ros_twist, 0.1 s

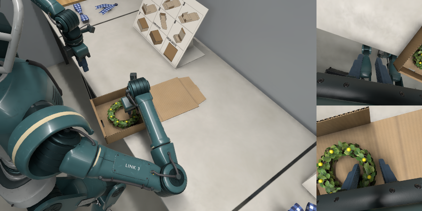R 370 -122 868, 11 29 -95, 94 -33 0, 47. L 321 138 969, 0 0 -100, -9 -100 0, 30. Base. Camera 44 -563 1616, 43 41 -80, 70 -72 1

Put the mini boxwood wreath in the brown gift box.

right_twist: {linear: {x: 0.000, y: 0.000, z: 0.000}, angular: {x: 0.00, y: 0.00, z: 0.00}}
right_gripper: {position: 0.050}
left_twist: {linear: {x: 0.000, y: 0.000, z: 0.000}, angular: {x: 0.00, y: 0.00, z: 0.00}}
left_gripper: {position: 0.030}
cmd_vel: {linear: {x: 0.000, y: 0.000}, angular: {z: 0.00}}
